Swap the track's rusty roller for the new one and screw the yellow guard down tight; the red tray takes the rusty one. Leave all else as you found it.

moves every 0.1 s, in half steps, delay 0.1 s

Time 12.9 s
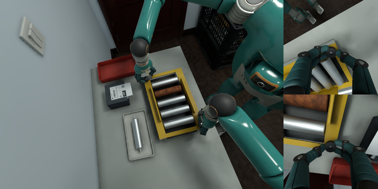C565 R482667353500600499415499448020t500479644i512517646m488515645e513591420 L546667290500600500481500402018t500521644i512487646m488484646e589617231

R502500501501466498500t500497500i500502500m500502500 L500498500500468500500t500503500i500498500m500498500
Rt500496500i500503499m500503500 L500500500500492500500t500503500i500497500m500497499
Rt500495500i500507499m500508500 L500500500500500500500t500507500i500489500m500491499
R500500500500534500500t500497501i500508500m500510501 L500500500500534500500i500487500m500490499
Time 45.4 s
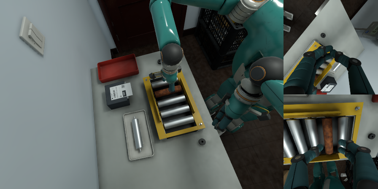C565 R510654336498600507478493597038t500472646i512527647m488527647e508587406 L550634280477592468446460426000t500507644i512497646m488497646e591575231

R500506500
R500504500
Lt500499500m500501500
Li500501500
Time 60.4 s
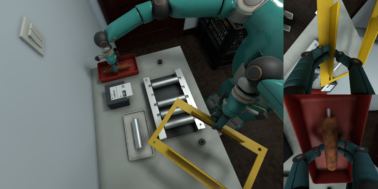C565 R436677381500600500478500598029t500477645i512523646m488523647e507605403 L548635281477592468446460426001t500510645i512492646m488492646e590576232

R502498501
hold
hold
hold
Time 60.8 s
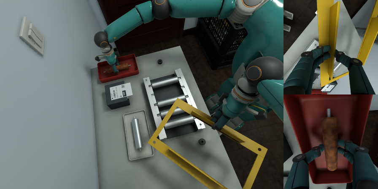C565 R437677381500600500478500598029t500477645i512523646m488523647e507605404 L548635281477592468446460426001t500510645i512492646m488492646e590576232

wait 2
R500500500t500516495i500487496m500486496
Rt500504499i500497499m500497499
Rt500499500i500501500m500501500
Rt500498500i500502500m500502500
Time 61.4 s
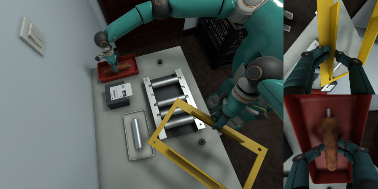C565 R437677381500600500478500598032t500475645i512524647m488524647e507605403 L548635281477592468446460426001t500510645i512492646m488492646e590576232

Rt500497500i500503500m500503500
Ri500503500m500503500
hold
hold
R500494500t500499500m500501500
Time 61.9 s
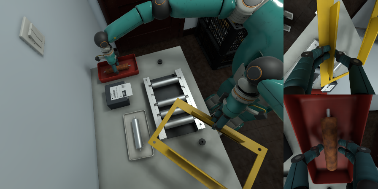C565 R437677381500600500478500598038t500473645i512527647m488527647e507606403 L548635281477592468446460426001t500510645i512492646m488492646e590576232

R500478500
R501460496t500498500
R505448487498504499500
R511444468498514499500
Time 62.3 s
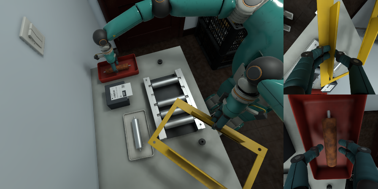C565 R437672381500600500478500598039t500472645i512528647m488528647e507603404 L548635281477592468446460426001t500510645i512492646m488492646e590576232

R523450434500526500500
R531458405500538500500t500497500i500504500m500503500
R536466390498546499500
R539474386498554499500i500503500
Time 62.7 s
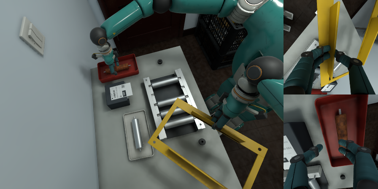C565 R441662367500600500497500600041t500470645i512528647m488529647e507597403 L548635281477592468446460426001t500510645i512492646m488492646e590576232

R540478385498560499500
R540482385497564501500
R540484385497566501500
R540488383497566501500
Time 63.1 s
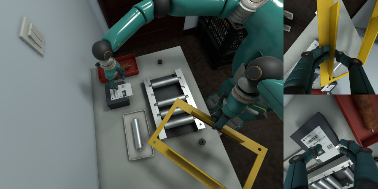C565 R449656342499600498539502592046t500468645i512531647m488531647e505595393 L548635281477592468446460426001t500510645i512492646m488492646e590576232

R540490383497566501500
R540492385497564501500
R538496384499562504500
R538500384499558504500
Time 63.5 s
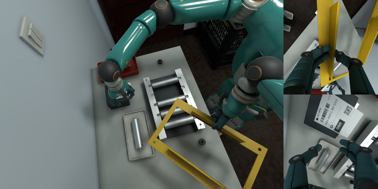C565 R458654316497600497578504562046t500468645i512531647m488531647e505595377 L548635281477592468446460426001t500510645i512492646m488492646e590576232

R540506385497550501500
R536512394499542502500
R529518417499530502500
R519520443499518502500
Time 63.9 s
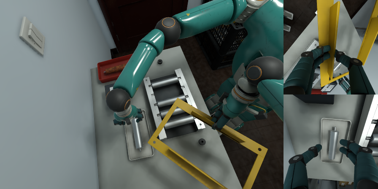C565 R466655291495600498596505528046t500468645i512531647m488531647e511596354 L548635281477592468446460426001t500510645i512492646m488492646e590576232

R510516472499510502500
R504512489
R499508497
R498504499
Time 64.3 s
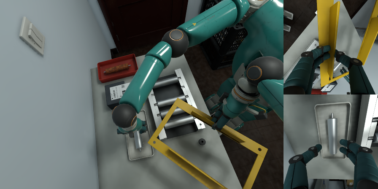C565 R469659283494600499598506519046t500468645i512531647m488531647e515599345 L548635281477592468446460426001t500510645i512492646m488492646e590576232

hold
hold
R502516501
R503532503
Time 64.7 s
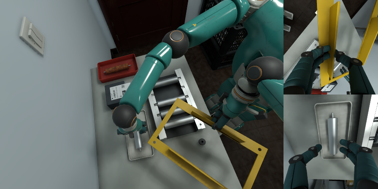C565 R469660283494600499598506520046t500468645i512531647m488531647e515599345 L548635281477592468446460426001t500510645i512492646m488492646e590576232

R504548506
R504556506
R505552504
R502540501t500504500i500496500m500495500
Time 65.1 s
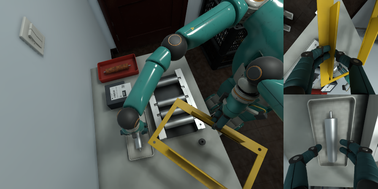C565 R469671284494600499598506520046t500468645i512531647m488531647e515604346 L548635281477592468446460426001t500510645i512492646m488492646e590576232

R500528500t500505500i500495500
R502520501i500495500m500495500
Rt500505500i500495500m500495500
Rt500505500i500495500m500495500
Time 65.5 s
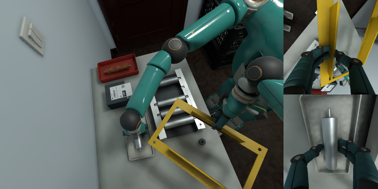C565 R470676284494600499598506520037t500472645i512527647m488526647e515608345 L548635281477592468446460426001t500510645i512492646m488492646e590576232

Ri500495500m500495500
R498500499t500500501i500499500m500499500
Rt500509497i500493498m500492498
R500500500t500519493i500486495m500485495
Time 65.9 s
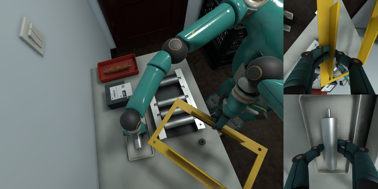C565 R469676284494600499598506520033t500474646i512524647m488524647e516608345 L548635281477592468446460426001t500510645i512492646m488492646e590576232

Rt500526489i500480493m500480493
R500496500
R500484500t500525489i500480493m500479492
R500466500t500525490
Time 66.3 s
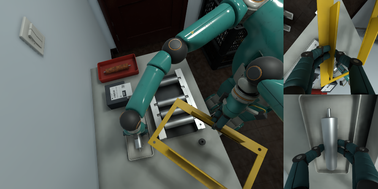C565 R469676284494600499598506520030t500476645i512523646m488523647e516608345 L548635281477592468446460426001t500510645i512492646m488492646e590576232

R500440500
R505424504500496500500
R518426523501480498500
R535440546501464496500e464456581
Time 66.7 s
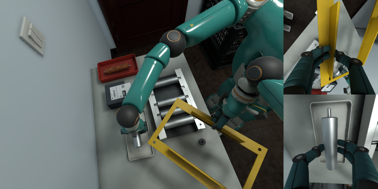C565 R470663284494600499597507523029t500476645i512523646m488523647e514601348 L548635281477592468446460426001t500510645i512492646m488492646e590576232

R549454567502446494500e464462604
R563466583503430492500e470472612
R568476591503418491500e479478609
R570484592505410491500
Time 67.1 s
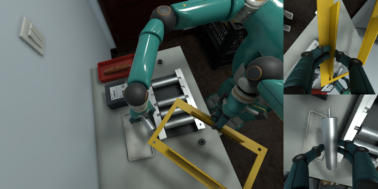C565 R482654300498600498578503563029t500477645i512523646m488523647e506593369 L548635281477592468446460426001t500510645i512493646m488492646e590576232

R572490592506406494500
R575498596508406494500
R575506596508410496500
R573516595505418498500
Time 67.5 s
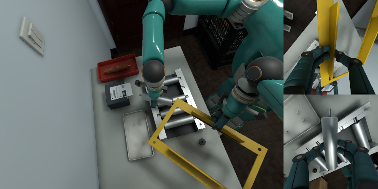C565 R498652320500600503520497598029t500477645i512523646m488523647e505590390 L548635281477592468446460426001t500510645i512492646m488492646e590576232

R562530578505436498500
R541540552505458498500
R521538526503478499500
R508524509501492498500 Lt500468478i500521489
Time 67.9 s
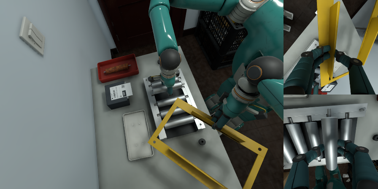C565 R509659335498600506478493597029t500477645i512523646m488523647e507591404 L548635281477592468446460426001t500510645i512492646m488492646e590576232

R500512500
hold
R500500500
hold
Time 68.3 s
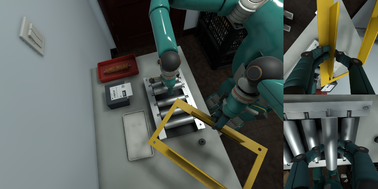C565 R509662335499600506476493597029t500477645i512523646m488523647e507593405 L548635281477592468446460426001t500510645i512492646m488492646e590576232

hold
R500500500
R500504500
R503508499
R503510499
R500510500
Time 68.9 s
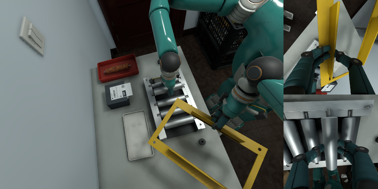C565 R509663335499600506477493597029t500477645i512523646m488523647e507593405 L548635281477592468446460426001t500510645i512492646m488492646e590576232

R500510500
R500510500500498500500
R502510501e499498496
R502510501
